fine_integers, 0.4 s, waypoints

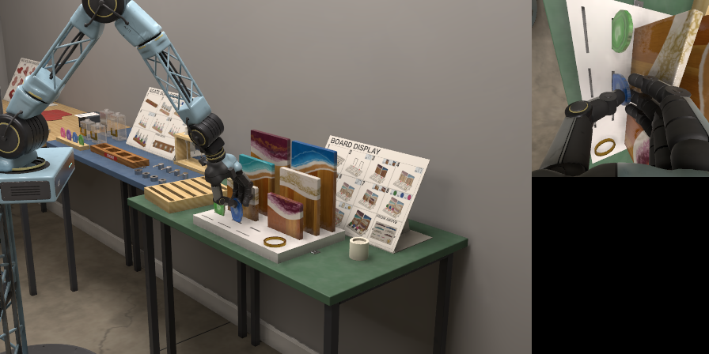R 704 2 103, 30 25 -92, 77 51 39, 0, tips 0 -4 172, 30 21 178, 0 19 179, -30 21 178. Base. Camera 595 -2060 812, 10 95 -29, 99 -10 0
70372,175,10261,13776,25949,5614,0,0,-389,17183,3035,2098,17803,0,1912,17914,-3034,2089,17788,0,0,0

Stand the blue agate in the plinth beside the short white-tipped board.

69871,-163,10131,13782,25950,5604,0,0,536,16792,3034,2132,17811,0,638,17420,-3034,2080,17793,0,1,-2
